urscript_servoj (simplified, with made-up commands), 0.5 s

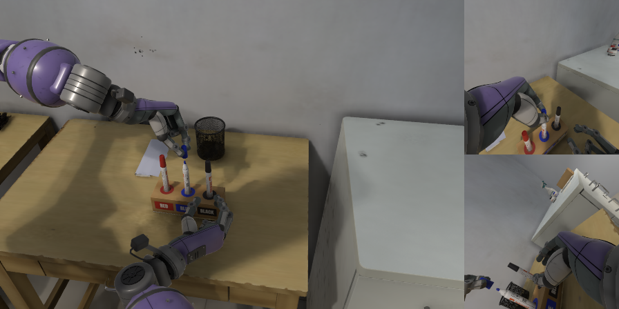R joints 90 29 -101 109 138 70 16, 551 57 839, 57 82 0, 82 -57 -5, 25, tips 15 26 124, 23 66 125, 7 67 125, -10 40 66. L joints 126 61 -92 127 49 -67 113, 548 147 927, 23 -46 -86, -89 -46 0, 0, tips 15 -37 125, 16 -59 126, 6 -44 66, -10 -41 59. Torso joints 317. Base. Camera 280 -439 1428, 43 64 -63, 83 -56 0
right: servoj([1.5634, 0.4981, -1.7603, 1.8956, 2.4165, 1.2197, 0.2850])
right: rq_move(187)
right: set_thumb([0.015, 0.026, 0.124])
right: set_index([0.023, 0.066, 0.125])
right: set_middle([0.007, 0.067, 0.125])
right: set_ring([-0.010, 0.040, 0.066])
left: servoj([2.2045, 1.0671, -1.6057, 2.2226, 0.8524, -1.1772, 1.9712])
left: rq_move(255)
left: set_thumb([0.015, -0.037, 0.125])
left: set_index([0.016, -0.059, 0.126])
left: set_middle([0.006, -0.044, 0.066])
left: set_ring([-0.010, -0.041, 0.059])
set_torso([0.317])
set_base([0.000, 0.000, 0.0000])

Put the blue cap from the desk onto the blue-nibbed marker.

right: set_thumb([0.016, 0.026, 0.124])
left: servoj([2.1527, 1.0650, -1.6201, 2.2181, 0.7876, -1.1527, 1.9945])
left: set_thumb([0.016, -0.045, 0.123])
left: set_index([0.017, -0.051, 0.124])
